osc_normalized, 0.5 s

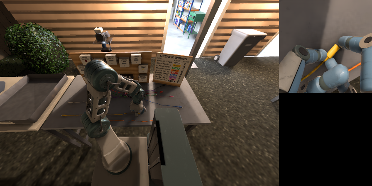R -33 -323 22, 6 1 -100, -2 100 1, 3, tips 0 -9 157, 44 0 158, 0 13 157, 24 0 99. Base. Head -90 48. Camera -60 84 727, 0 -67 -74, -100 0 0

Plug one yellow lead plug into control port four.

[0.000, -0.001, 0.050, 0.000, 0.000, 0.000, 1.00, 0.000, 0.000, 0.000, -0.018, 0.000, -0.007, 0.000, -0.009, -0.007, 0.000, 0.000, 0.000, 0.000, 0.000, 0.000, 0.000, 0.000]
